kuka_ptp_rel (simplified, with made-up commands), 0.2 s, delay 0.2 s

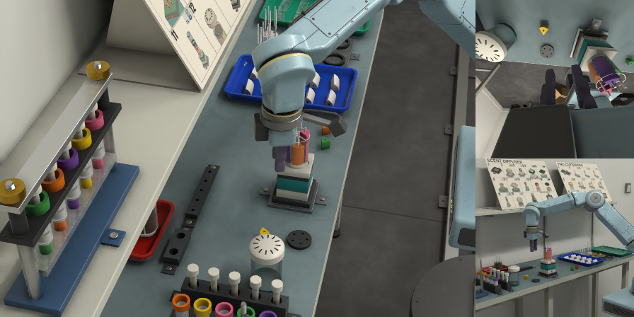R joints -21 40 38 73 -51 89 13, 499 391 159, 0 0 -100, 33 -94 0, 24. Torso joints 400. Camera 310 1399 1001, 19 -75 -63, -97 -25 0

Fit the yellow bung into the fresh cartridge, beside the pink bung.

PTP_REL {A1 -2.10, A2 4.33, A3 -2.64, A4 -2.16, A5 0.56, A6 -3.01, A7 7.58}
